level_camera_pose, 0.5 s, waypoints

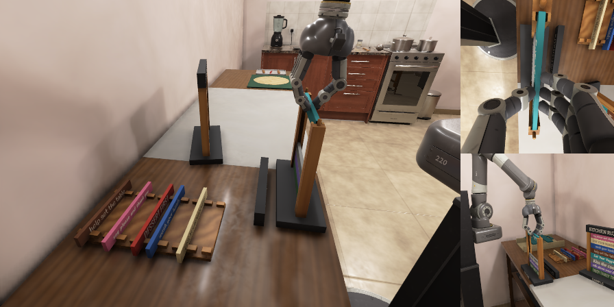R 202 180 572, -7 100 0, -98 -7 16, 5, tips 0 -15 175, 30 13 178, 0 13 178, -30 13 178. Base. Camera 463, 0 51 86, 100 0 0
R550545393493600500402493516005t500500500i500500500m500500500r500500500 B500500500

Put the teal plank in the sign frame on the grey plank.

R550566393493600500402493516000t500513494i500492497m500493498r500492497
